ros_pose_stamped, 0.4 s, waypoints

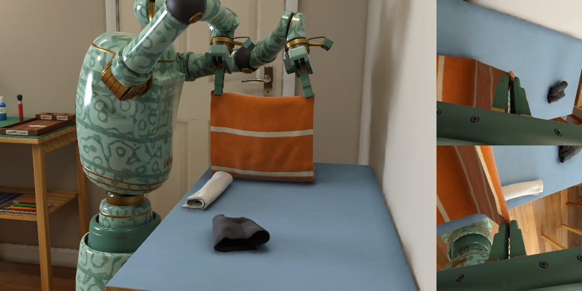R 353 -172 1061, 0 -39 -92, -1 -92 39, 4. L 603 -168 1062, 27 -38 -88, -11 -92 37, 5. Base. Camera 629 -1610 1217, -18 96 -21, 98 19 1
right_pose: {position: {x: 0.3528, y: -0.1723, z: 1.0615}, orientation: {x: 0.980, y: -0.007, z: 0.003, w: 0.199}}
right_gripper: {position: 0.0043}
left_pose: {position: {x: 0.6031, y: -0.1684, z: 1.0619}, orientation: {x: 0.970, y: -0.030, z: 0.147, w: 0.194}}
left_gripper: {position: 0.0055}
base: {forward: 0.0000, left: 0.0000, turn_left: 0.000}

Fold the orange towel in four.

right_pose: {position: {x: 0.3468, y: -0.1938, z: 1.0115}, orientation: {x: 0.979, y: -0.007, z: 0.004, w: 0.204}}
right_gripper: {position: 0.0000}
left_pose: {position: {x: 0.6069, y: -0.1881, z: 1.0119}, orientation: {x: 0.968, y: -0.030, z: 0.149, w: 0.198}}
left_gripper: {position: 0.0069}
base: {forward: 0.0001, left: 0.0004, turn_left: 0.000}
